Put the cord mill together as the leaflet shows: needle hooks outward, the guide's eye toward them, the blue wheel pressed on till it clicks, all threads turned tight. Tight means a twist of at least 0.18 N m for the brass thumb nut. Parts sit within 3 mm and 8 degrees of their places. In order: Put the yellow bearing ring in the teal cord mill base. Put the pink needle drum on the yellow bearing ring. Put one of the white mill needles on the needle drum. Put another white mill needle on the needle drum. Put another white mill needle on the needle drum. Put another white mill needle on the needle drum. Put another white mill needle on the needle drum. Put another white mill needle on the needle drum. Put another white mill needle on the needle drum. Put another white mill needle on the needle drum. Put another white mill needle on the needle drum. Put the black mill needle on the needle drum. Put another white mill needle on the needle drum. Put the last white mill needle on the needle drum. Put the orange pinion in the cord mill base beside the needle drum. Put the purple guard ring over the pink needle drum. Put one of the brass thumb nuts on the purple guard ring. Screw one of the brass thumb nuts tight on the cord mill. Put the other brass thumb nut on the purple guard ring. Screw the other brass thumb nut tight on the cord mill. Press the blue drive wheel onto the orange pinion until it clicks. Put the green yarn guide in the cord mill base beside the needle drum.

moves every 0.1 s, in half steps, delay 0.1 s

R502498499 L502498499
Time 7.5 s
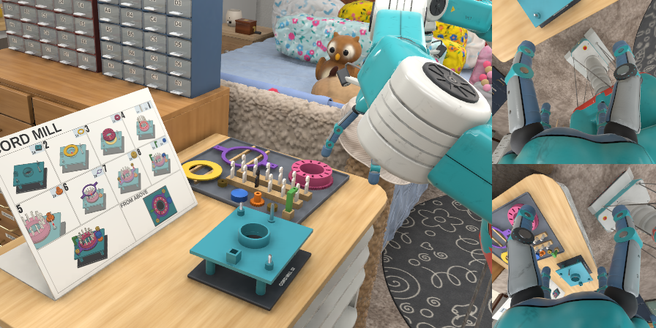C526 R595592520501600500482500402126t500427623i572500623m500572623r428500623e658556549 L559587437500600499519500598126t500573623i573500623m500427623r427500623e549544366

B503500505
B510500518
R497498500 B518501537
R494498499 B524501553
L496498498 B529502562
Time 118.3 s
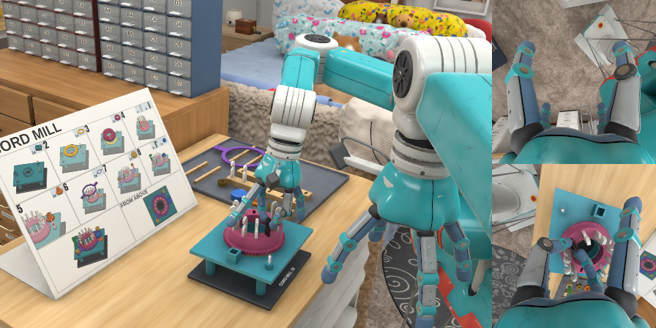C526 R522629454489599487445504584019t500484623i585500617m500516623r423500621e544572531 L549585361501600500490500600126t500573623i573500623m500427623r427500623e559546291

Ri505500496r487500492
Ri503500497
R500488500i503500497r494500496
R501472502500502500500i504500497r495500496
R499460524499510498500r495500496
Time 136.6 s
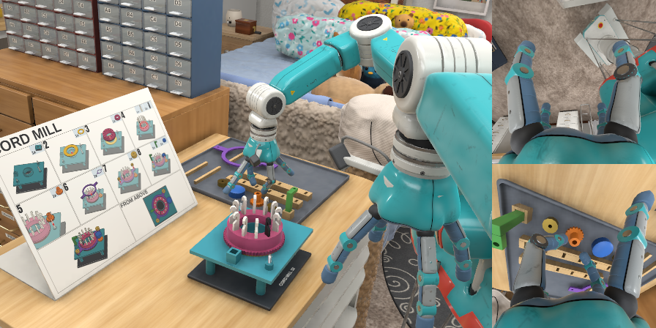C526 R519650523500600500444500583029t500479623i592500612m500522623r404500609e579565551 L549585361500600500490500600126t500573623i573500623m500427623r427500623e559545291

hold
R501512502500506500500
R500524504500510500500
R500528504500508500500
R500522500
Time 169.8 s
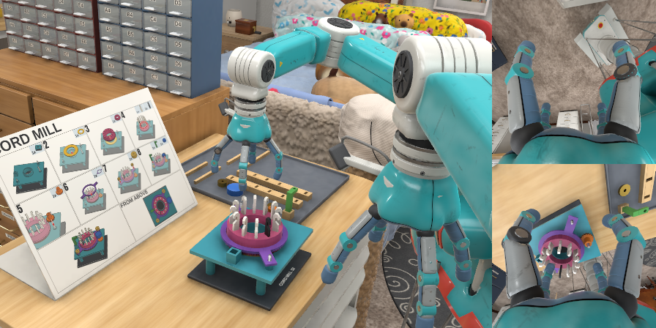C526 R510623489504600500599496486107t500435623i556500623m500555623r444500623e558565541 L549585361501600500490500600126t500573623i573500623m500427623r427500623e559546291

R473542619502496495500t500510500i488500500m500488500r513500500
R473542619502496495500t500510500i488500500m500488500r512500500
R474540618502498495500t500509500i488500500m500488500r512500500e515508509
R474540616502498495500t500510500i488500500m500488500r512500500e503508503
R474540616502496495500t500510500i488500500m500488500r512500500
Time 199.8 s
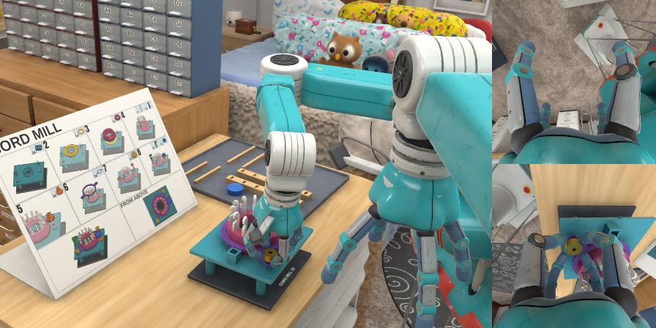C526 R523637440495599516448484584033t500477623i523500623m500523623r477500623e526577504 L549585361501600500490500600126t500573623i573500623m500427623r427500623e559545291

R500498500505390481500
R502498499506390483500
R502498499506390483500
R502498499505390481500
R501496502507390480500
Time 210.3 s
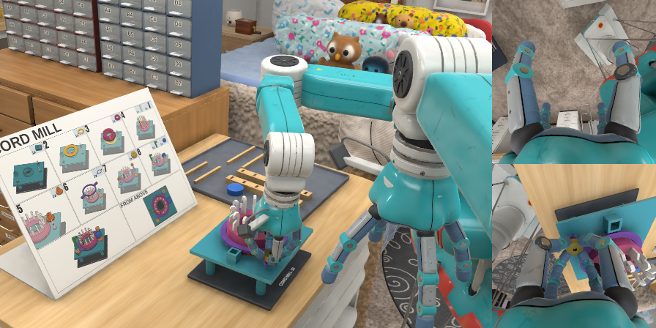C526 R523638440495599515512485598018t500485622i517500623m500517623r485500623e526578504 L549585361500600500490500600126t500573623i573500623m500427623r427500623e559545291

R501496502496614521500i478500487m500476486r521500488
R501496502495614519500
R501496502495614519500
R501498502495614519500
R501498502495612519500
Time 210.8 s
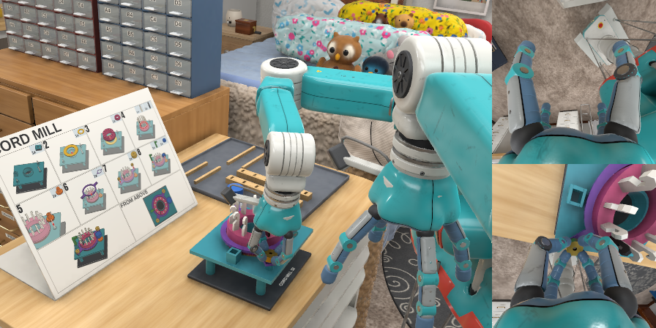C526 R523638440495599516593499536018t500485623i517500623m500516623r485500622e526580504 L549585361501600500490500600126t500573623i573500623m500427623r427500623e559545291

R503498501497614519500
R503498501497614519500e498502494
R503498501495612519500t500513493i480500488m501481489r517500491
R503498501497600519500t500514493m501482490
R503498501498586516500m501482490
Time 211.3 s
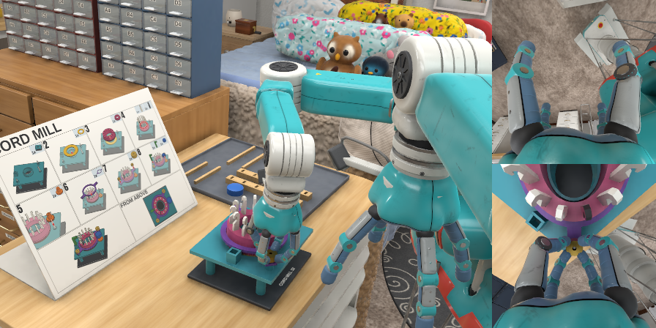C526 R523638440495599516578514439019t500484623i517500623m500516622r485500622e526582504 L549585361501600500490500600126t500573623i573500623m500427623r427500623e559546291

R502496499499552509500i481500489m501482491
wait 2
Rt500515491i480500488m501481490r519500490
hold
Rt500516491i479499488m501481490r519499490
Ri479499487m501480490r520499489
Rt500517491i478499487m501480490r520499489
Rt500517490i478499486m501480489r520499488
Ri478499486m501480489r520499488
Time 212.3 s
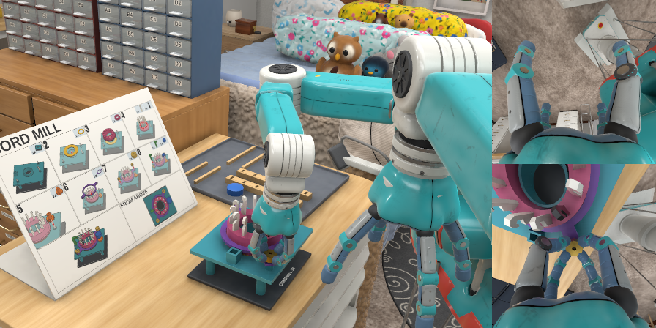C526 R523638440495598517562516423019t500484623i516500623m500516622r485500622e526582503 L549585361501600500490500600126t500573623i573500623m500427623r427500623e559546291

Ri478499487m501480489r520499489
Ri478499487m501480490r520499489
R504496500499506503500i478499487m501480490r520499489
R504496500500516504500i478499487m501480490r520499489
R502496499500526504500i478499487m502480490r520498489
R502496499500530504500i478498487m502480490r521498489
R504496499500524504500i478498487m502480490r520498489
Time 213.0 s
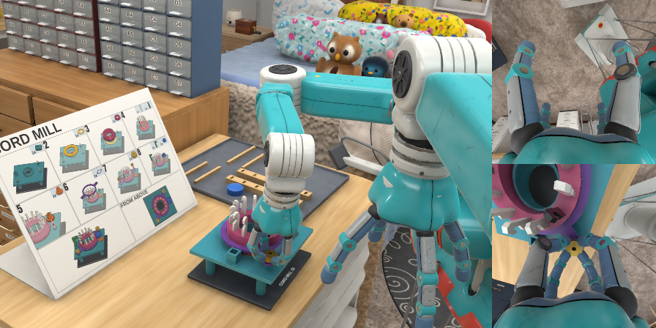C526 R523638440495599516547517413019t500484623i516500623m500516622r485500623e526583504 L549585361501600500490500600126t500573623i573500623m500427623r427500623e559546291

R504496499501512504500i478498487m502480490r521498489
R502496499501504502500i478498487m502480490r521498489
Ri478498487m502480490r521498489
Ri478498487m502480490r521498488
R504496499502498499500t500509496i488499495m501490496r511499495
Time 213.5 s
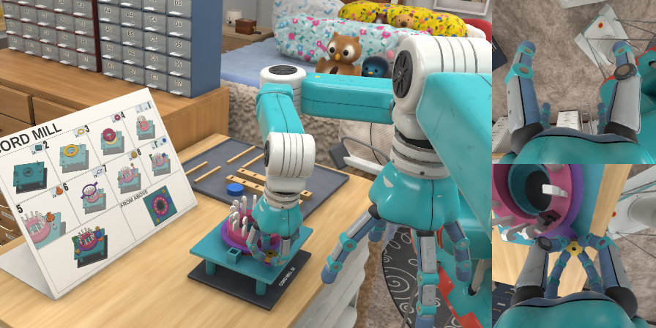C526 R523638440495598516542517411019t500484623i516500623m500516622r485500623e526583504 L549585361501600500490500600126t500573623i573500623m500427623r427500623e559546291

R504496499502494499500t500499500i499500500m500499500r501500500
R502496499501478497500t500498500i501500500m500501500r499500500
R503498501503456492500t500498500i503500500m500503500r498500500
R503498501506430489500t500497499i503500499m500504499r497500499
R502498499507408484500t500495499i506500499m500506499r494500499
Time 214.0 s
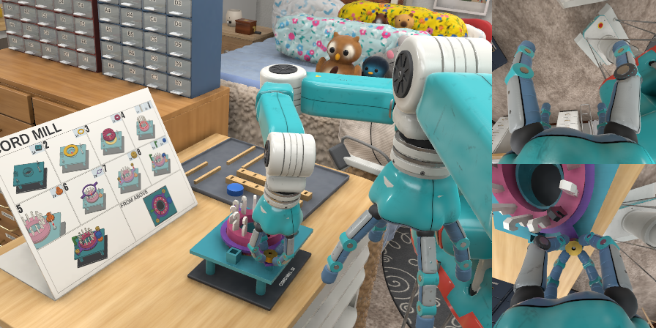C526 R523638440495598517569516430025t500480624i519500623m500519623r481500624e526582503 L549585361501600500490500600126t500573623i573500623m500427623r427500623e559546291

R502498499504402483500t500495499i505500500m500506500r494500499
R501498502505410485500t500497500i503500501m500503501r496500500
R501496502504434490500i501500501
R502496499502468495500t500501500
Rt500501500
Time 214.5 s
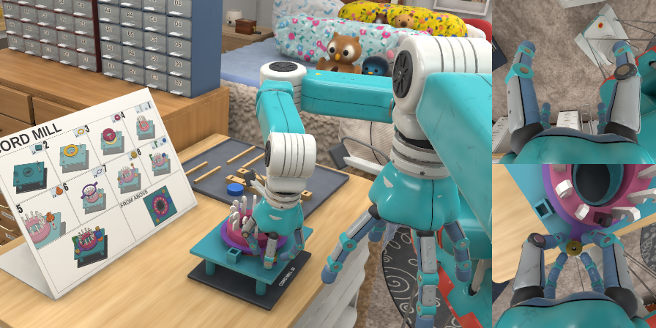C526 R523638440494598517599507489034t500476623i524500623m500523623r476500623e526581503 L549585361501600500490500600126t500573623i573500623m500427623r427500623e559546291

hold
hold
Rt500505500i494500500m500495500r505500500
hold
Rt500505500m500495500r505500500
Rt500505500i494500500m500495500r505500500
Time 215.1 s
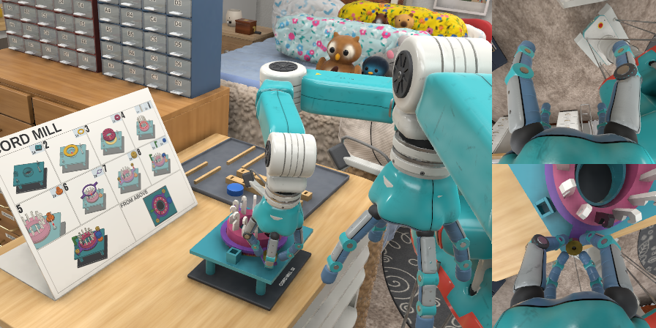C526 R523638440494598517599507489025t500481623i519500624m500519623r480500623e526581503 L549585361501600500490500600126t500573623i573500623m500427623r427500623e559546291

Rt500501500i499500500m500495500r505500500
Rm500495500r505500500
Rt500505498i493500497m500495498r504500498
Rt500511495i484500493m500488494r512500494
Rt500514493i480500490m500483490r516500491
hold
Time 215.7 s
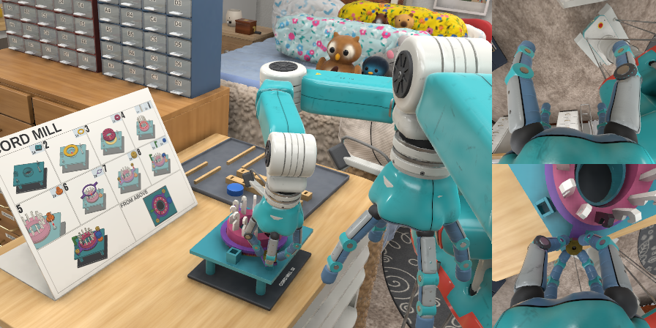C526 R523638440495598517599507489020t500483623i517500624m500516623r483500623e526581503 L549585361501600500490500600126t500573623i573500623m500427623r427500623e559546291

R502498499499510503500t500512494i482500491
R502498499498526505500m500485492
R502496499497544508500e500496500
R502496499497560510500
R502498499496566510500
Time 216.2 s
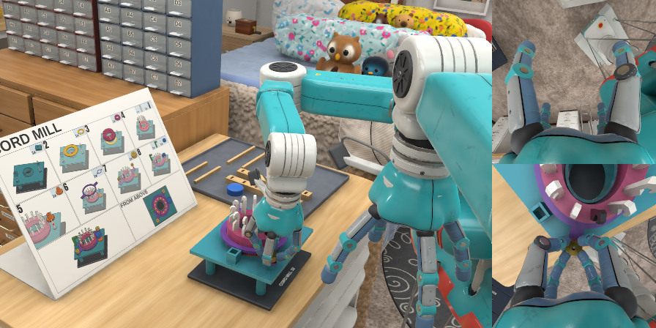C526 R523638440495598517593511465020t500483623i517500623m500516623r484500623e526581503 L549585361501600500490500600126t500573623i573500623m500427623r427500623e559545291

R504498499496562510500
R504496499497544508500t500513494m500484492r516499492
R504496499500520504500t500515493i480499489m500482490r518499490
Rt500516491i478499487m500480488r520499488
Rt500517491i477499487m500479488r522499487
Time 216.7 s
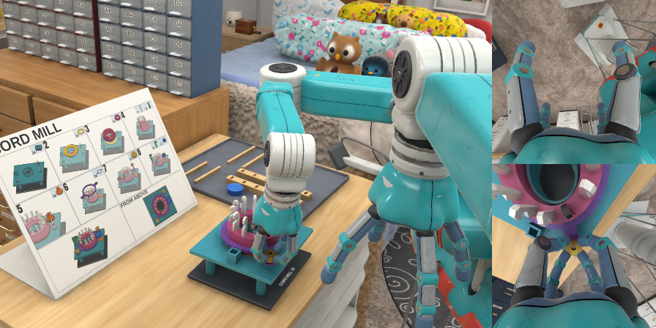C526 R523638440495598517571516432019t500483623i516500623m500515622r484500623e526582503 L549585361501600500490500600126t500573623i573500623m500427623r427500623e559545291

Ri477499487r522499487
R502496499500504500500i478499487r521499487
R502498499499514503500
R504498499498524505500
R504496499498530505500
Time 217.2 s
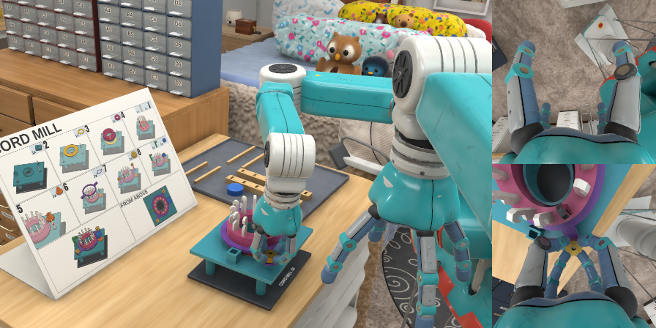C526 R523638440495598517564516425019t500483623i516500623m500515622r484500623e526582503 L549585361501600500490500600126t500573623i573500623m500427623r427500623e559545291

R502496499500526504500
Ri478499488r521499488
Ri478499488r521499488
Ri478499488r521499488
Ri478499488r522499487
R504498499498498501500t500509496i488499495m500489495r512499495
R504498499500494500500t500501500i499500500m500499500r501500500
